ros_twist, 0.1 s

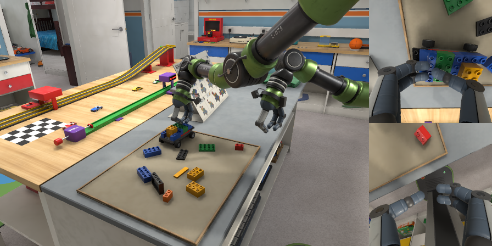R 302 1 119, 0 0 -100, -14 -99 0, 21, tips 0 -19 130, 12 18 131, -12 18 131. L 653 56 66, 0 -1 -100, -9 100 -1, 3, tips 0 11 129, 12 -10 131, -12 -10 131. Base. Camera -46 802 533, 62 -67 -41, -74 -67 -3

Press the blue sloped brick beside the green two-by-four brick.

right_twist: {linear: {x: 0.000, y: 0.000, z: 0.000}, angular: {x: 0.00, y: 0.00, z: 0.00}}
right_gripper: {position: 0.021}
right_thumb: {thumb_x: 0.000, thumb_y: 0.000, thumb_z: 0.000}
right_index: {index_x: 0.000, index_y: 0.000, index_z: 0.000}
right_middle: {middle_x: 0.000, middle_y: 0.000, middle_z: 0.000}
left_twist: {linear: {x: 0.001, y: 0.001, z: 0.020}, angular: {x: 0.00, y: 0.00, z: 0.00}}
left_gripper: {position: 0.000}
left_thumb: {thumb_x: 0.000, thumb_y: 0.000, thumb_z: 0.000}
left_index: {index_x: 0.000, index_y: 0.000, index_z: 0.000}
left_middle: {middle_x: 0.000, middle_y: 0.000, middle_z: 0.000}
cmd_vel: {linear: {x: 0.000, y: 0.000}, angular: {z: 0.00}}
